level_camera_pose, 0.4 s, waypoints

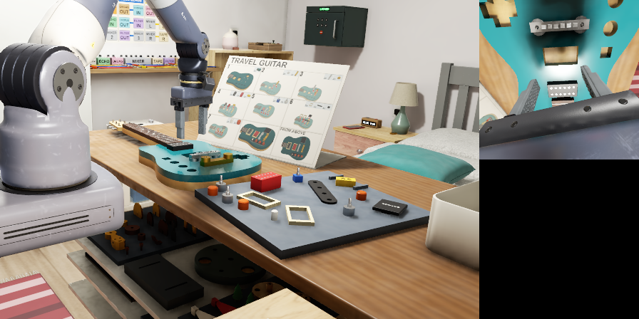R -116 260 1217, 0 100 1, -62 1 -78, 71. Base. Camera 354, 1 26 97, 100 -4 0
R471565554500600501438501422071 B500500500

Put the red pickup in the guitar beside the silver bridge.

R488564536500600500481500402071
